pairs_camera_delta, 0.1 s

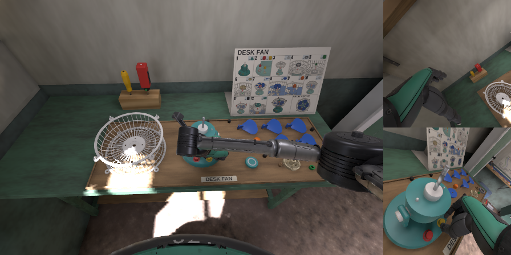R 66 97 609, -5 56 83, 89 -35 29, 5, tips 15 32 124, 16 61 126, 7 44 74, -10 41 66, -22 39 60. L -391 -324 193, 0 64 77, 0 77 -64, 96, tips 15 12 123, 21 -106 124, 4 -106 125, -13 -107 122, -28 -104 102. Base. Head 0 49. Camera 1426, 0 -64 -77

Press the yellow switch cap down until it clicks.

R: position x=+0 y=+1 z=+1 grip=-5 thumb thumb_x=+0 thumb_y=+5 thumb_z=+0 index index_x=+1 index_y=-6 index_z=+0 middle middle_x=+0 middle_y=+0 middle_z=+1 ring ring_x=+0 ring_y=+0 ring_z=+0 little little_x=+0 little_y=+1 little_z=+0 | base forward=+0 left=+0 turn_left=+0.0
